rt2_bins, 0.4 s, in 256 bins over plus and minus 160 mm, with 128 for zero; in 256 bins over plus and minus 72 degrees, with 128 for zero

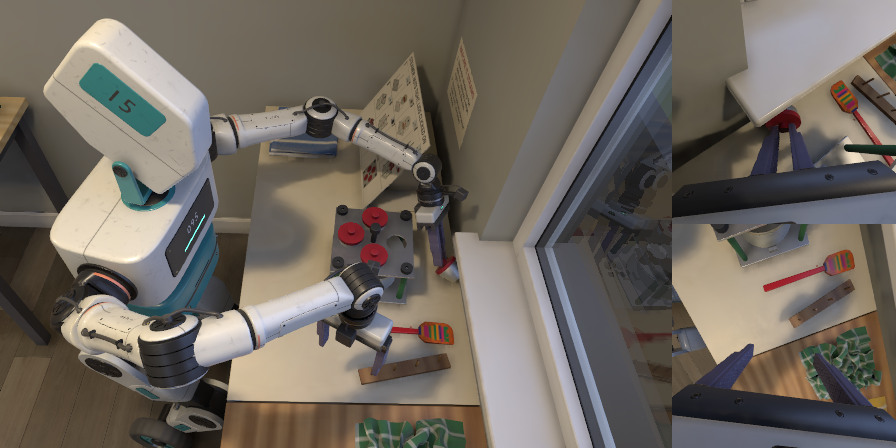R 518 -121 192, 0 0 -100, 97 -26 0, 110. L 680 274 45, 35 -37 -86, -25 -92 29, 18. Base. Camera 558 -571 1172, -12 61 -78, 97 25 5

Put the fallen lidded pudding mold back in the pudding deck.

0 128 128 128 128 128 128 35 111 107 140 125 142 116 255 128 128 128
